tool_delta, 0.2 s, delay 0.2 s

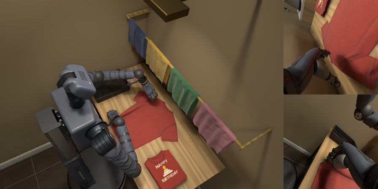R -177 1398 786, -10 98 18, -48 -21 85, 0, tips 13 51 120, 22 55 126, 1 56 126, -12 49 122, -28 51 109. L 119 1326 986, 27 89 37, -48 -21 85, 96, tips 15 12 123, 21 -106 124, 4 -106 125, -13 -106 122, -28 -103 102. Base. Camera 2248, 3 81 59, 100 -4 0

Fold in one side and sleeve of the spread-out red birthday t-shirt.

R500500500t508526482i498477489m503486493r500500500l500500500 L503514504504505499496t501492502i500505502m500503500r500505500l501503501 B500500500
